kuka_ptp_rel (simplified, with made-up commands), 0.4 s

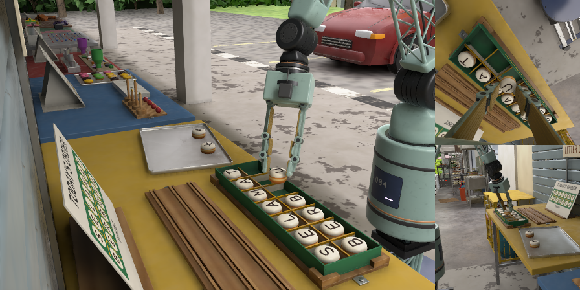R joints 1 21 135 70 17 68, 643 89 94, 30 28 -91, -70 71 -1, 48. Torso joints 24. Camera 1198 912 532, -39 -85 -36, -91 42 -1

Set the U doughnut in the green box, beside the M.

PTP_REL {A1 -0.99, A2 0.19, A3 0.56, A4 2.52, A5 -0.63, A6 -1.88}
GRIP(47.8)
